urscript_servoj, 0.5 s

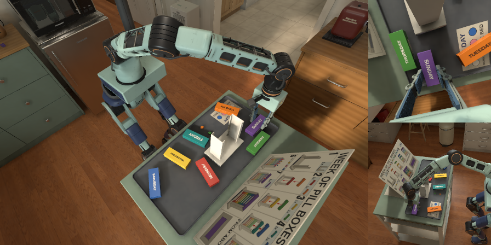R joints 4 60 46 67 -42 69 -46, 626 197 39, 1 -1 -100, -100 7 -1, 40. Torso joints 325. Camera 751 -319 717, -44 37 -82, 73 68 -9
servoj([0.0780, 1.0440, 0.7969, 1.1677, -0.7327, 1.2039, -0.7949])
rq_move(181)
set_torso([0.325])

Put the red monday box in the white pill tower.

servoj([0.0812, 1.0339, 0.8013, 1.1712, -0.7268, 1.2080, -0.7959])
rq_move(166)
